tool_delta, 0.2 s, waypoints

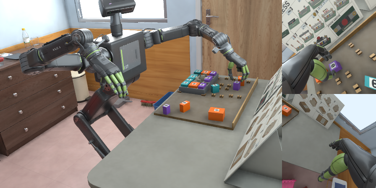R -145 407 963, 0 100 0, 80 0 -60, 96, tips 15 -12 123, 21 106 124, 4 106 125, -13 107 122, -28 104 102. L 455 582 1387, 0 100 -1, -80 0 60, 40, tips 15 -19 124, 24 -74 125, 6 -74 125, -10 -40 66, -22 -39 60. Camera 658, -4 41 91, 100 10 0

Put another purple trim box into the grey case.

R500500500 L500500515499500499496t500495500i500502500m500502500r500500499l500500499
